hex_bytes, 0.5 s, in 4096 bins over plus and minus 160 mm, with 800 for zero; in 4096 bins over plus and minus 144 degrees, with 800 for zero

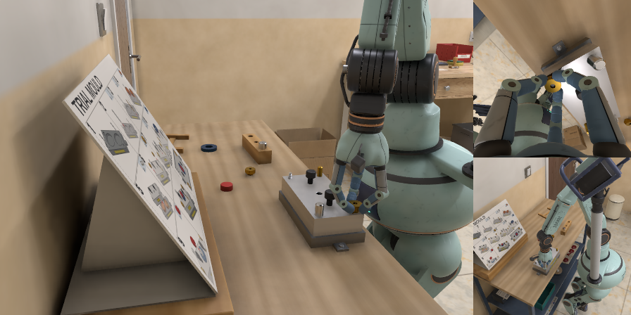R 229 351 669, 0 100 0, -62 0 78, 19, tips 0 -17 145, 18 -1 145, -7 16 144. Base. Camera 428, 0 36 93, 100 0 0

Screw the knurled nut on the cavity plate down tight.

7FB80B7F48028067F3FC98007658738BB8068A779E8A18A9800800800
